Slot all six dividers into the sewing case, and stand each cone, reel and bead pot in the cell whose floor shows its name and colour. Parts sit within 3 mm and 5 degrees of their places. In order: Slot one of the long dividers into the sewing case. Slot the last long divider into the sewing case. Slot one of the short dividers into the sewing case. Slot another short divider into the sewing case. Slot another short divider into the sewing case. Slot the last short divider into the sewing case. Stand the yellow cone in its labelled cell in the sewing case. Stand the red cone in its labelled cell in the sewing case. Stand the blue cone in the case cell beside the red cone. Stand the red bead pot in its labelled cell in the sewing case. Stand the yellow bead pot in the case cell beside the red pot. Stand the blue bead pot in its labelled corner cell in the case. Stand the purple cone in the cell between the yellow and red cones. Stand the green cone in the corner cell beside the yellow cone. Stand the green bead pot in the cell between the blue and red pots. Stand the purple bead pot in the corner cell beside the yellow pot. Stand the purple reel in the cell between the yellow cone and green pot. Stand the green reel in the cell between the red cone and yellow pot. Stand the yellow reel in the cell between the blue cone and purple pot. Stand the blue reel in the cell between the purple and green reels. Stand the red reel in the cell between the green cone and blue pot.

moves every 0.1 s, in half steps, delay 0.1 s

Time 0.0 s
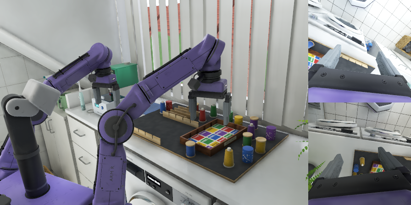C519 R536583431500600500413500549094e468570404 L442590507500600500413500549094e382576465

hold
R500496500 L500496500
R500488500e500488500 L500488500e500488500
R500476500e500476500 L500476500e500474500
R500460500e498460502 L500462500e498458500
R498446500e502450498 L498446500e502452502
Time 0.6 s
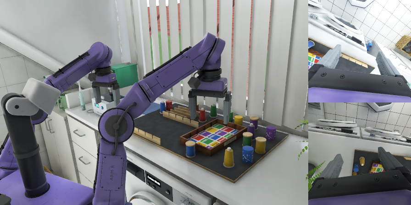C519 R536581431500600500413500549094e468567404 L442588507500600500413500549094e382573465

R498434500e508444492 L498434500e510452507
R500432500e511442491 L500432500e512454507
R500436500e506442492 L502436500e508450504
R500440500e502442496 L502440500e504446502
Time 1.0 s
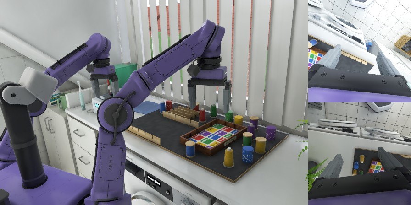C519 R536571431500600500413500549094e469558403 L442578507500600500413500549094e384566465

R500442500e500442500 L500442500e502444500
R500444500e498444502 L498444500e498442498
R500444500e500444502 L498444500e498442500
R500444500e500444500 L500444500e500444500
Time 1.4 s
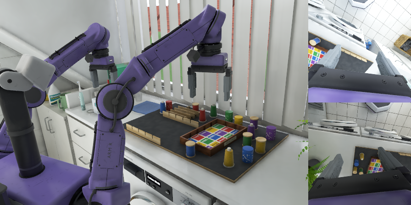C519 R536562431500600500413500549094e469549403 L442569507500600500413500549094e384556465

R500446500e498444502 L500444500e500444500
R500446500e498444502 L500444500e500444500
R500442500e500444500 L500442500e502444500
R500442500e500442500 L500444500e500442500
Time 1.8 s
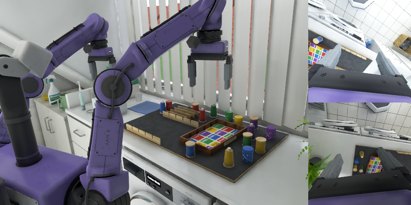C519 R536553431500600500413500549094e469540403 L442560507500600500413500549094e384548465

R500440500e500442498 L500442500e502444500
R500444500e498442500 L500444500e498442500
R500444500e498442500 L500442500e500442500
R498446500e496444504 L500446500e496440498
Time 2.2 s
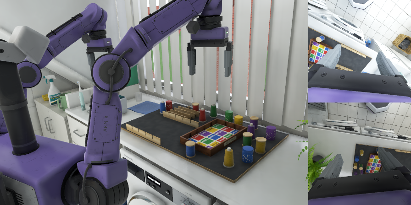C519 R536544431500600500413500549094e469531403 L442551507500600500413500549094e384538465

R498454500e489446509 L500454500e490436493
R498466500e489458511 L500466500e490446493
Re494474508
hold
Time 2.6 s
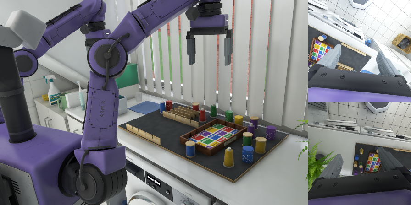C519 R536537431500600500413500549094e468523404 L442544507500600500413500549094e383530465

hold
hold
hold
hold
